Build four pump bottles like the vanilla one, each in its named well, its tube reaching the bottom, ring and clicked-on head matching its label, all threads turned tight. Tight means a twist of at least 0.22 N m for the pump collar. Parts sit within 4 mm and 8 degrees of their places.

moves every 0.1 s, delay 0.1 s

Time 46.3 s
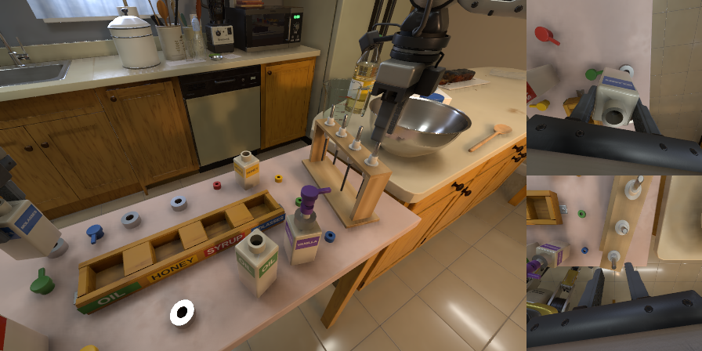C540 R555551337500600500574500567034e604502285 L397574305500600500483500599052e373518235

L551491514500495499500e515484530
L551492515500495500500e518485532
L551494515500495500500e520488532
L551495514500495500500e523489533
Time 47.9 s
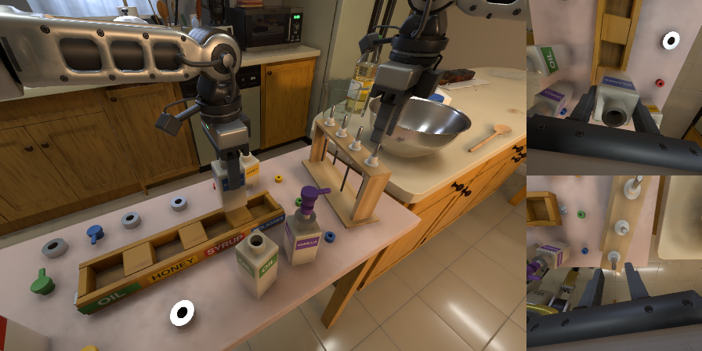C540 R555551337500600500575500567034e604502285 L485570330500600499454501589052e426507284

L532510509
L518512505500498500500
L506507503
L501502501
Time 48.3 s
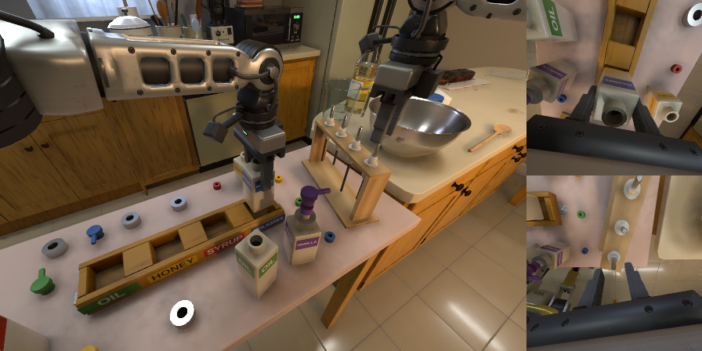C540 R555551337500600500575500567034e604502285 L497575333500600499450500587052e441511288

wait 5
L500500500
hold
hold
hold
R500506500 L500505499500501500500
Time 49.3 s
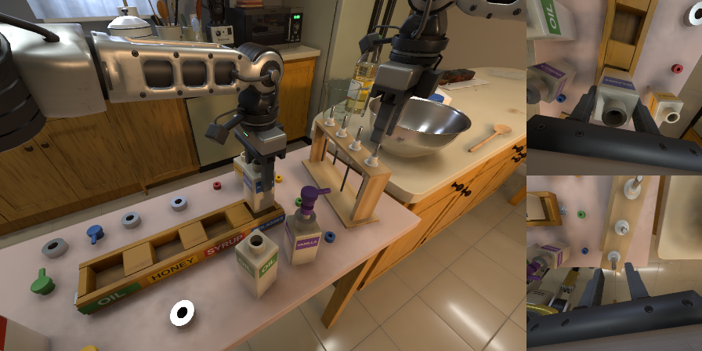C540 R555551337500600500575500567034e604502285 L497575333500600500450500587052e441512288

R500514500 L501512498
R500523500 L501517499
R500527500 L500518500
R500523500 L500516500
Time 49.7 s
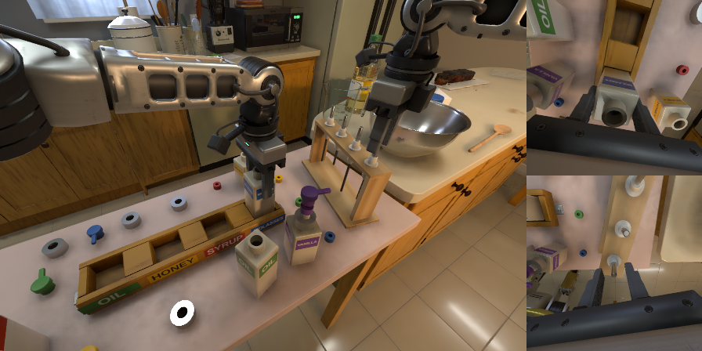C540 R555558337500600500575500567034e604504285 L497581333500600500451500587052e441514289

R500517499 L500513499
R500510500 L500508499
R500505500501500500478e500499499
R500500500e500497498
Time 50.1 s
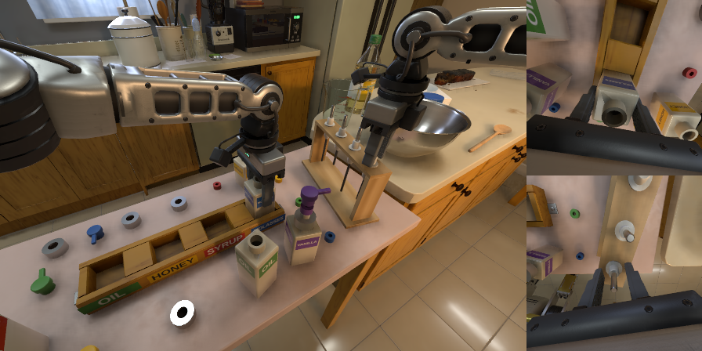C540 R555565337500600500575500567034e605507286 L497585333500600500451500587052e441517289

R500498500
hold
hold
R500499500500500500496
hold
